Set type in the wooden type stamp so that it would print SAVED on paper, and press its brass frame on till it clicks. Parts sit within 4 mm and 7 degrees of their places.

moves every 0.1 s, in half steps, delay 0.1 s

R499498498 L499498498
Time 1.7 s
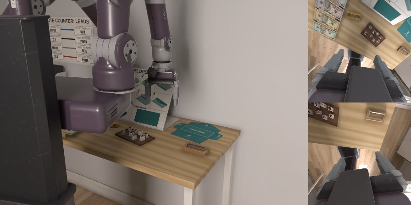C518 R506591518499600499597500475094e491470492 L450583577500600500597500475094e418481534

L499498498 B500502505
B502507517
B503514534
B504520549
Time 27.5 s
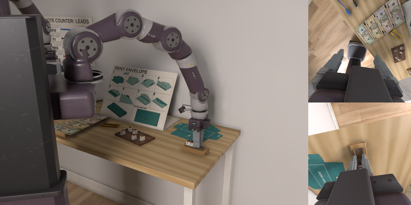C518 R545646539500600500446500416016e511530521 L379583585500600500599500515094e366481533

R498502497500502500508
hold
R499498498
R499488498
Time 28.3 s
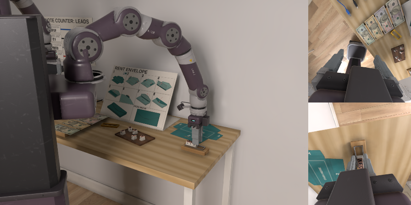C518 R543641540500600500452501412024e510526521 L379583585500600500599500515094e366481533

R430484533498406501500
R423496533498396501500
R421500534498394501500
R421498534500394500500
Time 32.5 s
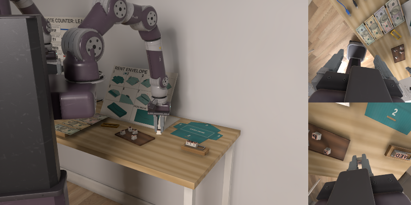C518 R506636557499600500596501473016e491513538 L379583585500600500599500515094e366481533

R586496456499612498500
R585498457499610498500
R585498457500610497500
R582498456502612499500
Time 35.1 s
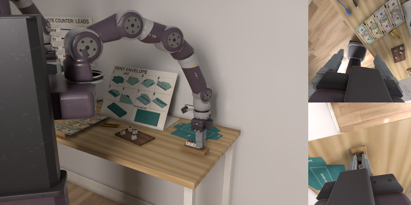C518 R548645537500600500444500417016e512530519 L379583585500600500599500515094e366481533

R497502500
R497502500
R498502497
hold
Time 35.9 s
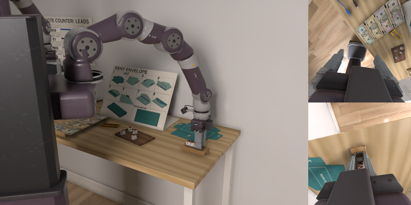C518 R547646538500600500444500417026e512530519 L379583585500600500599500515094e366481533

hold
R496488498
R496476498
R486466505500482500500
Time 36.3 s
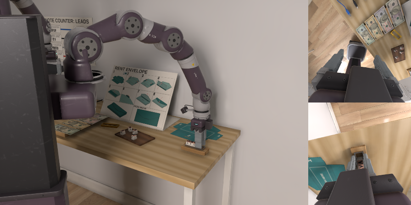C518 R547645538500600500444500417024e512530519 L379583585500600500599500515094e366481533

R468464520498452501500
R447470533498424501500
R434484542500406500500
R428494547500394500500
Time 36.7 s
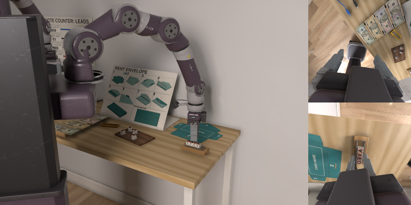C518 R540639543500600500480500402024e509522522 L379583585500600500599500515094e366481533

R428498547498394501500
R428498547498394501500
R425498546500392500500
R426498548501392502500
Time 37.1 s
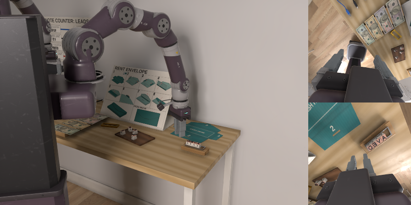C518 R525639552501600499554499416024e502519531 L379583585500600500599500515094e366481533

R426498548501392502500
R426498548498392501500
R428498547500394500500
R428498547500394500500
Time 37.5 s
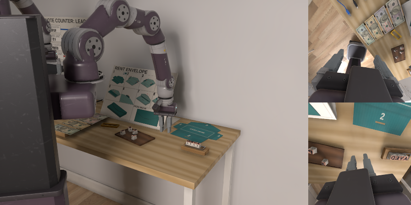C518 R509639563501600499598499478024e493517539 L379583585500600500599500515094e366481533

R428498547500394500500
R426498548500394500500
R427498545501394502500
R427498545501394502500
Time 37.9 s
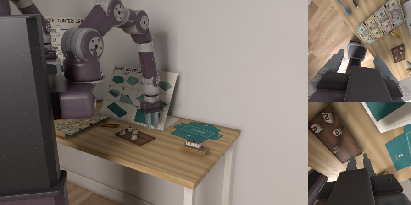C518 R494639572501600500585499553024e482517547 L379583585500600500599500515094e366481533

R428498547500394500500
R428498547500394500500
R426498548500392500500
R429500546500398500500
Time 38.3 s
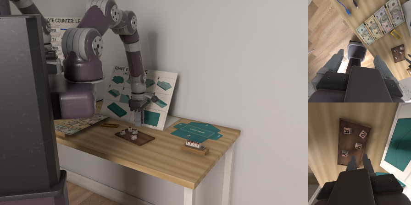C518 R479639582501600500524500597024e471517553 L379583585500600500599500515094e366481533

R436502541500406500500
R450510530501428502500
R471520518501458502500
R487522507501482502500
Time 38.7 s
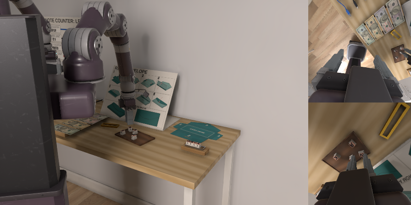C518 R468641590500600499465501594024e461520558 L379583585500600500599500515094e366481533

hold
hold
hold
hold
hold
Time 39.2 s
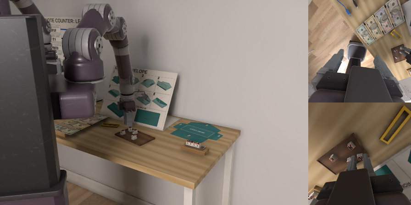C518 R467643590500600500461500592024e461523558 L379583585500600500599500515094e366481533

R499504498500502500500
R497512500500504500500
R497522500
R499526498
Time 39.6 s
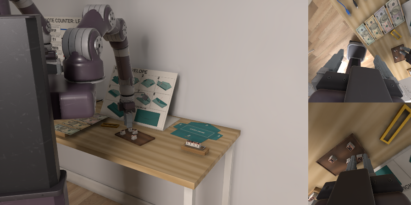C518 R467645591500600500462500593024e461525559 L379583585500600500599500515094e366481533

R499520498
R498510497502500499476
hold
hold
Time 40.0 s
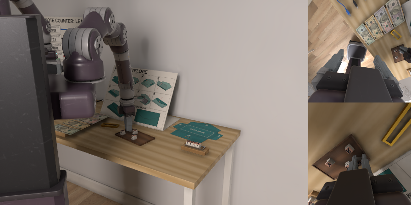C518 R467649591500600500463500593016e461529559 L379583585500600500599500515094e366481533

hold
R499496498
R499484498
R502466496500504500500
R512442489500520500500
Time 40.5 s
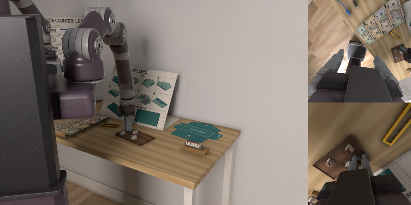C518 R467648591500600500463500593016e461528559 L379583585500600500599500515094e366481533

R526432479500540500500
R548450463498568501500
R566478451498594501500
R576494445498608501500
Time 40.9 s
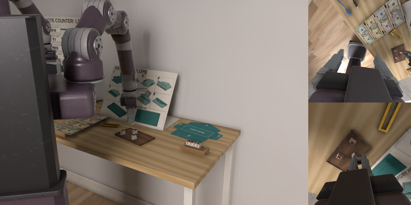C518 R472637587500600501489499599016e464517556 L379583585500600500599500515094e366481533

R579498446500610500500
R576498445500610500500
R576498445499612498500
R576498445499610498500
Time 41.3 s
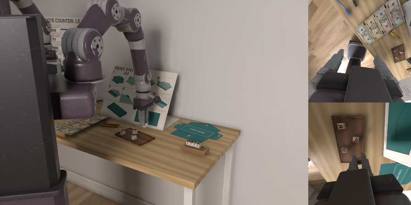C518 R488636576499600501562500579016e477515550 L379583585500600500599500515094e366481533

R576498445500608500500
R578498444500610500500
R578498444500612500500
R575498444499610498500
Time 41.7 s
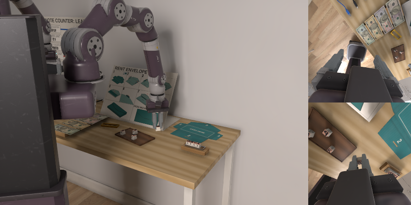C518 R504636566499600500599501511016e488515542 L379583585500600500599500515094e366481533

R575496444499610498500
R578496444500610500500
R578498444500610500500
R578498444499610498500
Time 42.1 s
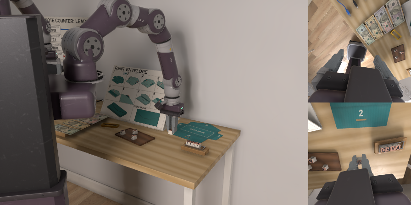C518 R520636555499600500578501437016e498516534 L379583585500600500599500515094e366481533

R576498445499610498500
R576498445500610497500
R575498446502608499500
R570498450502600499500
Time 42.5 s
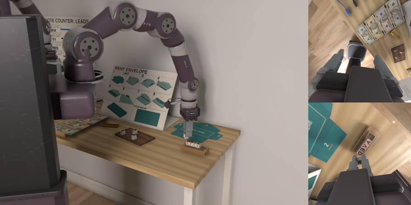C518 R537637544500600500510500400016e507519525 L379583585500600500599500515094e366481533

R563502455500590500500
R543510467499562498500
R523516481499536498500
R507510493
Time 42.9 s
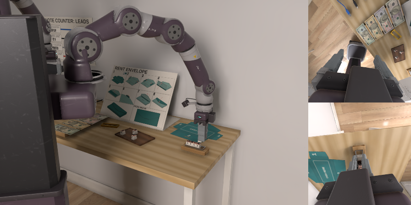C518 R550638536499600500450500414016e513524517 L379583585500600500599500515094e366481533

R500502497
hold
R499498498500500500500
R499498498
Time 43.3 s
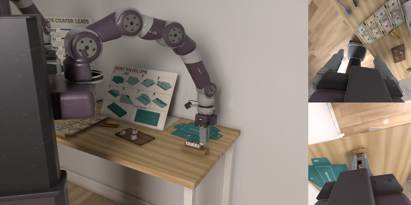C518 R551639535500600500445500417016e513525517 L379583585500600500599500515094e366481533

hold
hold
R499502498
R500508500
R498516501
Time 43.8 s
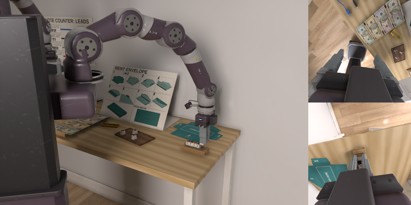C518 R551640535500600500444500417016e513526517 L379583585500600500599500515094e366481533

R497520500
R497518500
R497512500
R500506500
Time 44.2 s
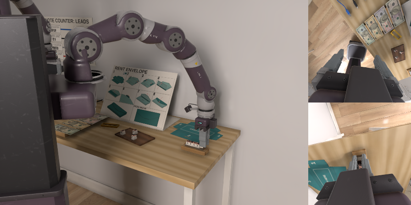C518 R551644535500600500444499417016e513530517 L379583585500600500599500515094e366481533

R500502500
R497500500
R496500501
R497502500
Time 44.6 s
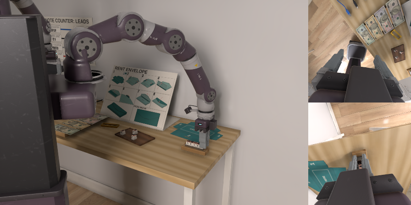C518 R551645536500600500444500417016e513531518 L379583585500600500599500515094e366481533

R497502500
hold
R498500497
hold
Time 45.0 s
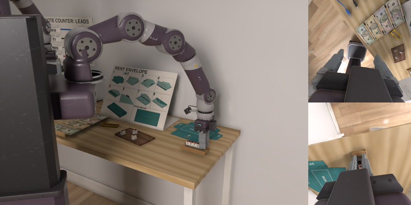C518 R551646536500600500444500417016e513532518 L379583585500600500599500515094e366481533

hold
R499500498500500500510
R499500498500500500508
hold
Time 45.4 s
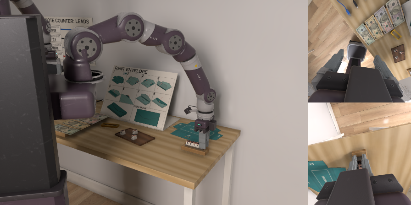C518 R551646536500600500444500417026e513532518 L379583585500600500599500515094e366481533

R499498498
R498488497
R498474497
R481464511502498499500
